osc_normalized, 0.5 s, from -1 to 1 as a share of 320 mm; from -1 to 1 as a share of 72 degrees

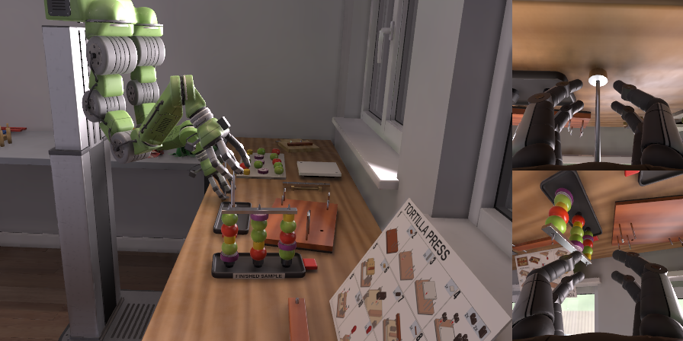R 475 -430 246, 59 -16 -79, 26 96 0, 44, tips 18 -30 147, 18 30 147, -18 30 146, -18 -30 147. L 419 -27 37, 53 -1 -85, 2 100 0, 44, tips 18 30 146, 18 -30 147, -18 -30 147, -18 30 147. Base. Camera 537 -1549 585, -1 96 -29, 100 2 2

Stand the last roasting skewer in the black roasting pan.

[0.000, 0.000, 0.000, 0.000, 0.000, 0.000, 0.30, 0.000, 0.000, 0.000, 0.000, 0.000, 0.000, 0.000, 0.000, 0.000, 0.000, 0.000, 0.000, 0.002, -0.001, -0.025, 0.001, 0.002, -0.005, 0.30, 0.000, 0.000, 0.000, 0.000, 0.000, 0.000, 0.000, 0.000, 0.000, 0.000, 0.000, 0.000, 0.000, 0.000, 0.000]
